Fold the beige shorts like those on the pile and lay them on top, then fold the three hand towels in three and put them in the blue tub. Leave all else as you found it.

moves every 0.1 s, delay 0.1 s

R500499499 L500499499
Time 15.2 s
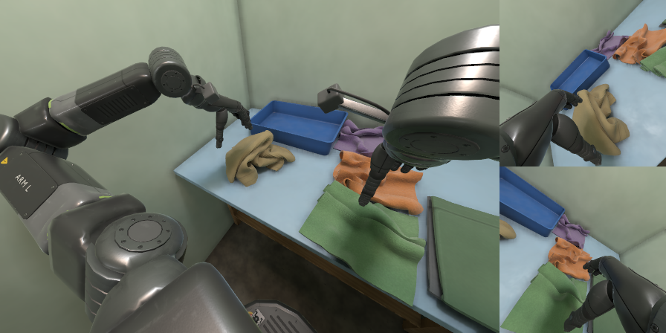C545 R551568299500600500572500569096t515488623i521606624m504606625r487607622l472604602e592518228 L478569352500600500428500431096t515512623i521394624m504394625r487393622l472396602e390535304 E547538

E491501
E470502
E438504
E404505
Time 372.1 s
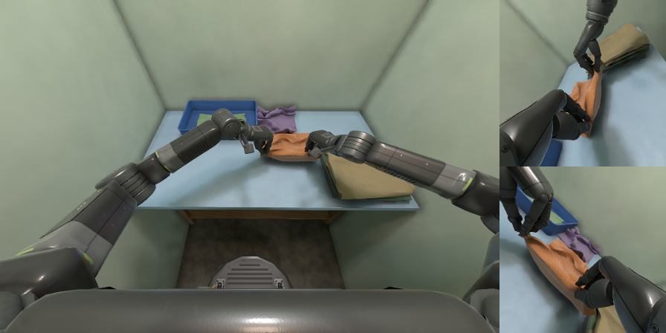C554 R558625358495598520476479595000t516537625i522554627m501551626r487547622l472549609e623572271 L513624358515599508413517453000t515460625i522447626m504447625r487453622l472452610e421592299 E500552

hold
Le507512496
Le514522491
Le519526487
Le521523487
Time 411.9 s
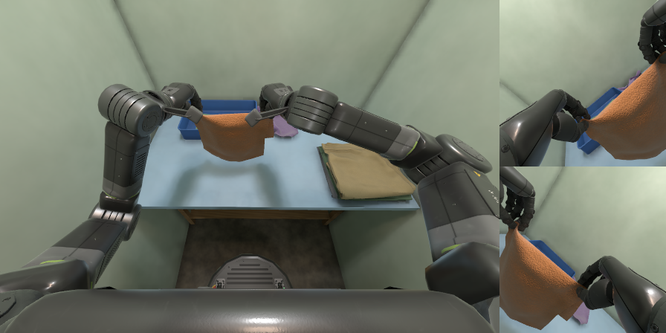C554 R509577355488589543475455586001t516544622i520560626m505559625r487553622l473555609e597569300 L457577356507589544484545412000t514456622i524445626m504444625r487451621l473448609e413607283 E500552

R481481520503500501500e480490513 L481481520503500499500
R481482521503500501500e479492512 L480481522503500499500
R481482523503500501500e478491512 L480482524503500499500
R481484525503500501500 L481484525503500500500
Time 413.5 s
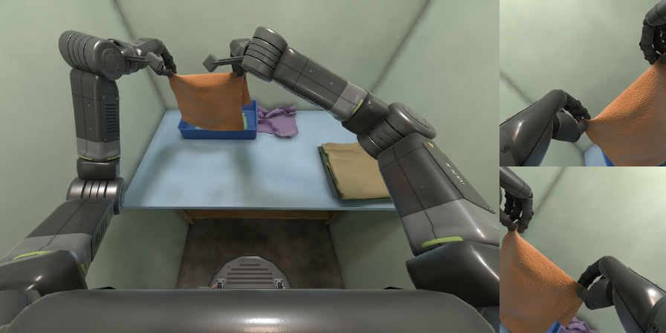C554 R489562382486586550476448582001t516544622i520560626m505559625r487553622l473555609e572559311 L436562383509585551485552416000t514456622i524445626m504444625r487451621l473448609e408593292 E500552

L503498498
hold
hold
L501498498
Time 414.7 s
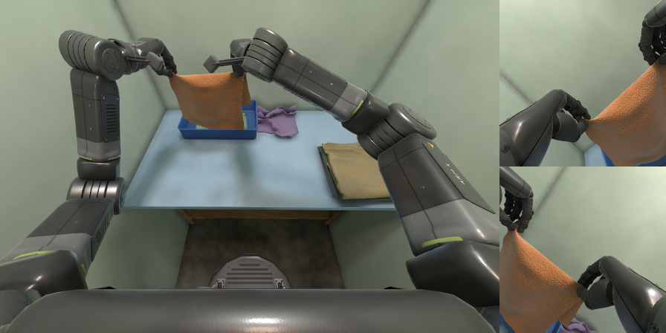C554 R489562382486585550476448582001t516544622i520560626m505559625r487553622l473555609e573560311 L437561382509585551485552416000t514456622i524445626m504444625r487451621l473448609e408593292 E500552

hold
hold
hold
hold
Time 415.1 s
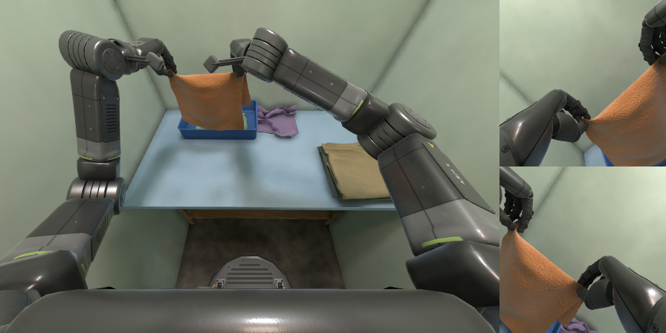C554 R489562382486585550476448582001t516544622i520560626m505559625r487553622l473555609e573560311 L437561382509585551485552416000t514456622i524445626m504444625r487451621l473448609e408593292 E500552

hold
hold
hold
hold
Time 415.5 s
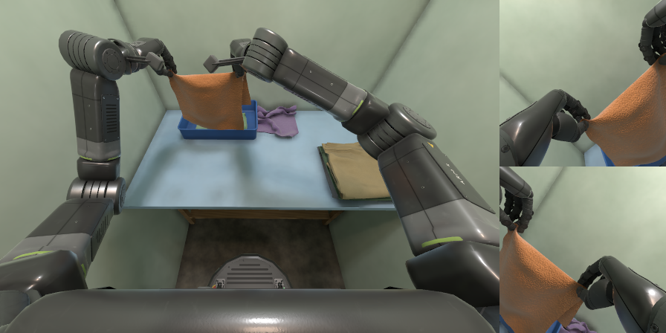C554 R489562382486585550476448582001t516544622i520560626m505559625r487553622l473555609e573560311 L437561382509585551485552416000t514456622i524445626m504444625r487451621l473448609e408593292 E500552

hold
hold
hold
hold
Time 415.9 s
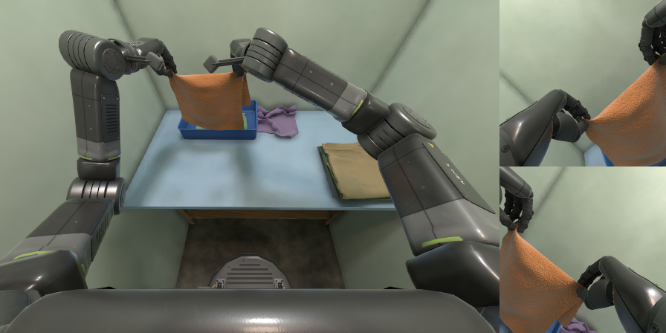C554 R489562382486585550476448582001t516544622i520560626m505559625r487553622l473555609e573560311 L437561382509585551485552416000t514456622i524445626m504444625r487451621l473448609e408593292 E500552

hold
hold
hold
hold
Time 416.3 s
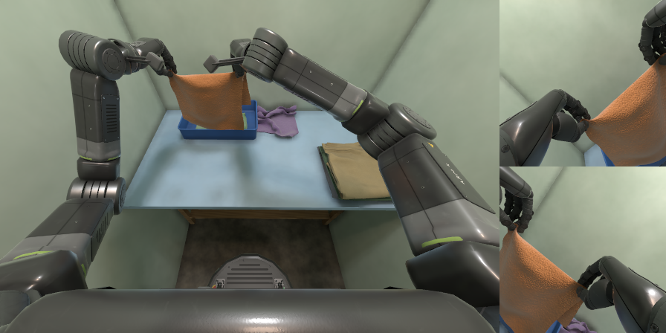C554 R489562382486585550476448582001t516544622i520560626m505559625r487553622l473555609e573560311 L437561382509585551485552416000t514456622i524445626m504444625r487451621l473448609e408593292 E500552

hold
hold
hold
L502499499
R504504498 L504504499
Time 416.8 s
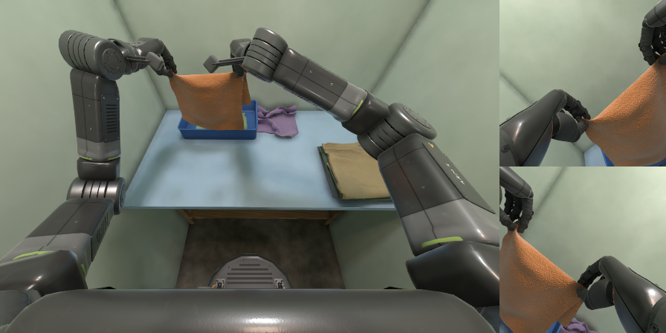C554 R489562382486585550476448582001t516544622i520560626m505559625r487553622l473555609e573560311 L437561382509585551485552416000t514456622i524445626m504444625r487451621l473448609e408593292 E500552

R507511498e509505497 L507511498
R512520497499500500500 L512519497
R515524496 L516524496499500500500
R517528495498500500500 L518527495498500500500
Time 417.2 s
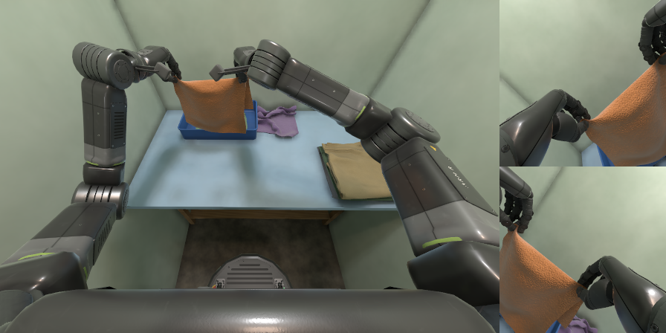C554 R492568382486586550476448582001t516544622i520560626m505559625r487553622l473555609e575561310 L440567382509585551485552416000t514456622i524445626m504444625r487451621l473448609e409596291 E500552

R518527494498500500500 L519527494
R520527493498500500500 L521528493498500500500
R522528492498500500500 L522528492498500500500
R520526491497500499500e520511489 L520526491498500500500
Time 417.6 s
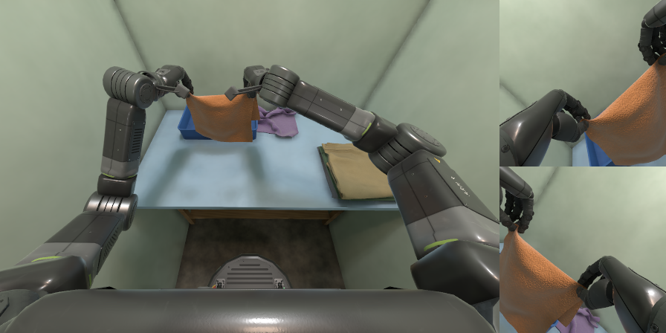C554 R499579380486587547476450584001t516544622i520560626m505559625r487553622l473555609e582568307 L447579380509587549485550414000t514456622i524445626m504444625r487451621l473448609e412602287 E500552

R517524488e517508490 L517523488498500501500
R509517480498500499500 L510517480498500501500
R504513473498500500500 L504513473497500500500
R500511469498500500500 L500511469497500500500
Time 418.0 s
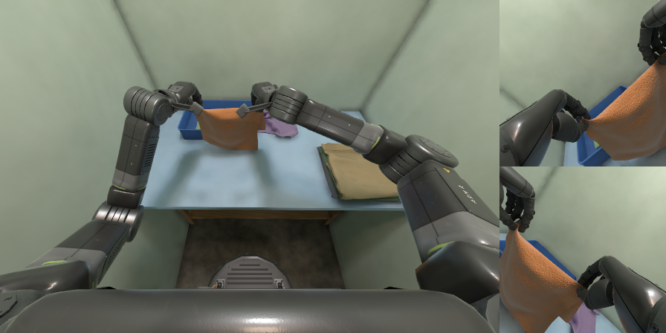C554 R504589374487588545476453585001t516544622i520560626m505559625r487553622l473555609e589573303 L453588374508588546485547413000t514456622i524445626m504444625r487451621l473448609e414608282 E500552

R499513469498500499500 L499513469
R500517470497500499500 L500517470498500501500
R501519472497500499500 L500519472497500501500
R500521474497500499500e505509494 L501521474496500501500
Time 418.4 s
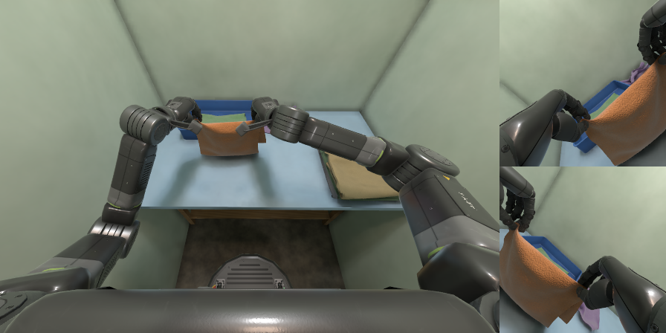C554 R504595363487590542475456586001t516544622i520560626m505559625r487553622l473555609e592577300 L453594362507590544485544412000t514456622i524445626m504444625r487451621l473448609e412614274 E500552

R500522475497500499500 L501522475496500500500
R500523475497500499500 L500523475497500500500
R500523475497500499500 L500523476497500501500
R500523476497500499500 L500523476497500501500
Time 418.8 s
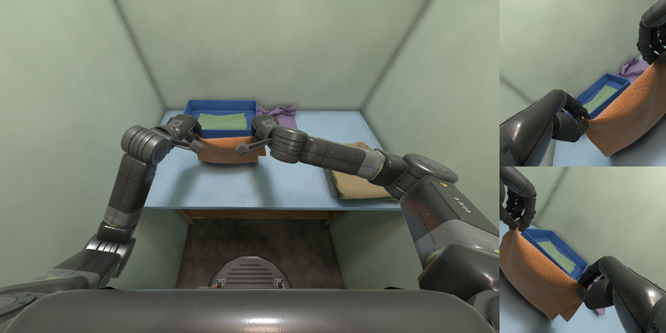C554 R504604353488592538475460588001t516544622i520560626m505559625r487553622l473555609e593581298 L453603353507591540485540410000t514456622i524445626m504444625r487451621l473448609e409618265 E500552

R500524476497500499500 L501524476
R500525477497500499500 L500524477497500500500
R500525477497500499500e502512492 L500524478497500501500
R500525479e502511492 L500525479497500501500
